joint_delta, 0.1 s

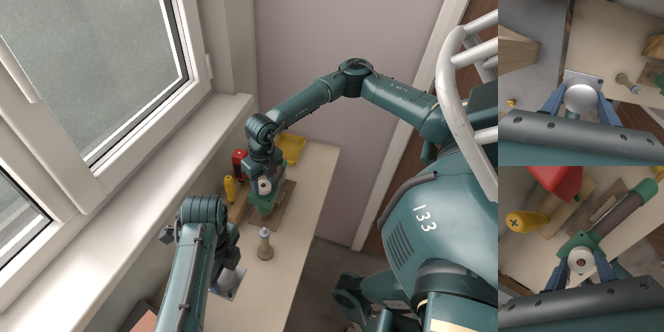R joints 92 29 -98 94 -89 83 -91, 476 -102 184, 0 0 -100, -41 -91 0, 46. L joints 105 50 -102 114 99 -86 69, 411 197 247, -1 0 -100, 10 -99 0, 55. Torso joints 384. Base. Camera 203 372 817, 39 -59 -71, -87 -50 -7

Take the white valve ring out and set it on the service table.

R517505511506516518500498 L500500500500500500500492 B500500500
